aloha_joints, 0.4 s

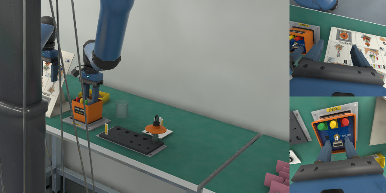R joints -48 23 64 0 -88 49, 410 148 101, -1 0 -100, 2 100 0, 40. L joints 24 -12 121 0 -109 -26, 331 328 180, 0 0 -100, 3 100 0, 79. Torso joints 832. Base. Camera -966 -957 765, 80 49 -34, 54 -84 7
[0.419, -0.203, 2.112, -0.002, -1.909, -0.453, 0.85, -0.832, 0.406, 1.115, 0.006, -1.528, 0.855, 0.42, 0.832, 0.000, 0.000, 0.000]

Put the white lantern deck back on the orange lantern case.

[0.417, -0.203, 2.112, -0.003, -1.910, -0.451, 0.85, -0.770, 0.327, 1.358, 0.006, -1.692, 0.794, 0.64, 0.832, 0.000, 0.000, 0.000]
